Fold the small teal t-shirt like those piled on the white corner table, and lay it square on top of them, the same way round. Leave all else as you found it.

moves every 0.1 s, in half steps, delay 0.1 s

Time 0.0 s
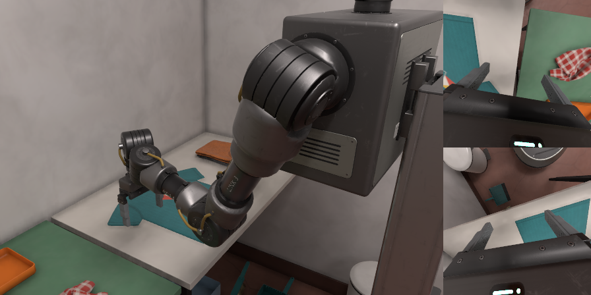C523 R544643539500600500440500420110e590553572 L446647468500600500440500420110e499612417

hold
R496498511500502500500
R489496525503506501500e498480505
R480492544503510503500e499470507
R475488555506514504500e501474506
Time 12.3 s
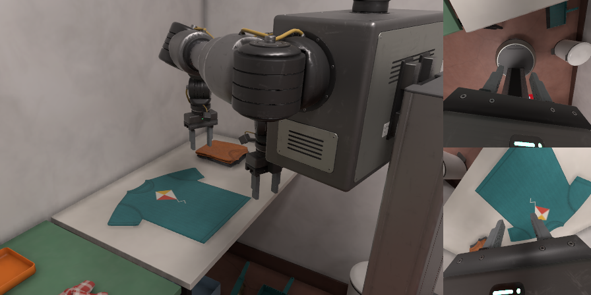C523 R482631553500600500414500448055e540544538 L531632472500600500585500552055e480532474

B505500420
B506500418
L503500501 B506500419
R502500499 B506500419
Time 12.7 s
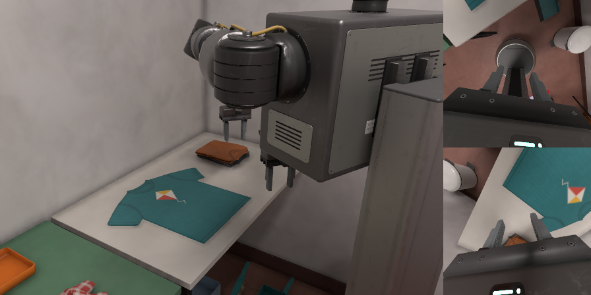C523 R517631574500600500404500471055e566544545 L544632483500600500596500529055e493532496

B505500423
B505500430
R499498498 B505500438
R497498497 B504500447
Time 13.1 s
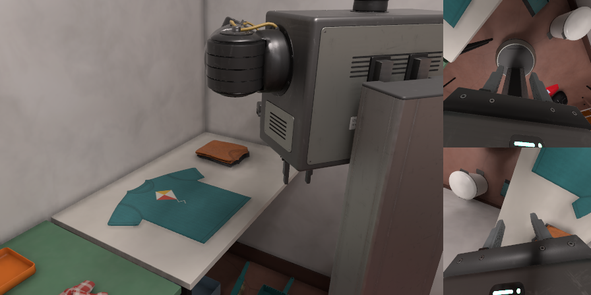C523 R551632586500600500400500493055e593544546 L558632491500600500600500508055e511532514

B503500456
L497500499 B502500469
R497500499 B502500481
R496500500 B502500493
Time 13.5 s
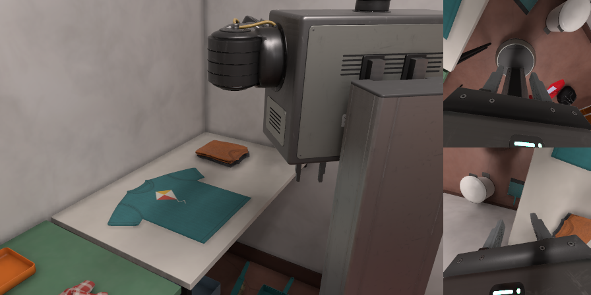C523 R571631588499600500400499505055e609544544 L566632494500600500600500495055e523532523

L496500500 B509500499
L496500500 B522500501
R497502503 B536500500
B547500499
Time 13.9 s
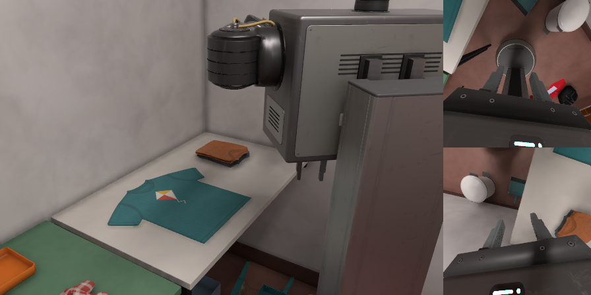C523 R573630591499600500400499507055e608544547 L567631496500600501600500493055e523532528

B555500499
B561500499
B561500499
R498496496 B558500499
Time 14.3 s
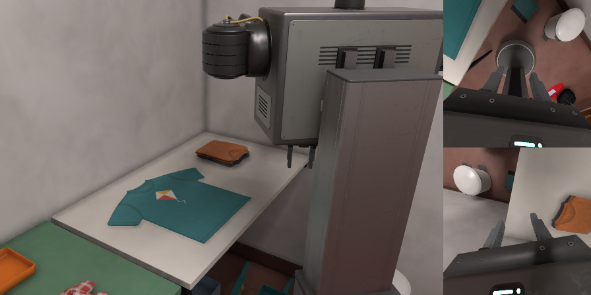C523 R569632614500600500400500507055e605544568 L563632519500600500600500493055e520532549

B550500499
B540500499
B528500500
B514500500
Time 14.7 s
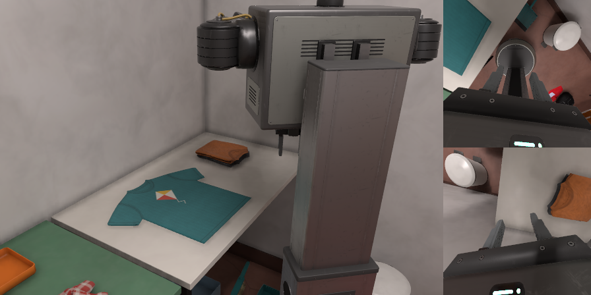C523 R565632635500600499400500507055e601544589 L559632540500600500600500493055e516532570

B504500504
B500500512
B501500522
R496500500 B502500532
